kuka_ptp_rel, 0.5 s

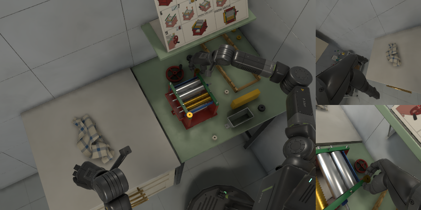R joints 44 74 -39 87 68 -60 17, 502 -513 147, 0 0 -100, 99 -12 0, 23, tips 15 28 125, 24 66 125, 6 65 126, -10 40 66, -22 39 60. L joints 89 22 -47 76 49 -102 36, 596 152 387, 0 0 -100, -100 0 0, 96, tips 15 12 123, 21 -106 124, 4 -106 125, -13 -107 122, -28 -104 102. Torso joints 380. Base. Camera 310 200 1329, 22 -36 -91, -89 -45 -3

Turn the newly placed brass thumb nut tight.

R: PTP_REL {A1 -0.18, A2 0.12, A3 0.01, A4 0.27, A5 -0.36, A6 0.20, A7 0.84}
R: GRIP(2.9)
R: SET_thumb({thumb_x 2.8, thumb_y 26.1, thumb_z -10.1})
R: SET_index({index_x -1.9, index_y -12.0, index_z -3.7})
R: SET_middle({middle_x -1.0, middle_y -12.2, middle_z -5.7})
R: SET_ring({ring_x 0.1, ring_y -0.3, ring_z -3.7})
R: SET_little({little_x 1.0, little_y 1.3, little_z -3.5})
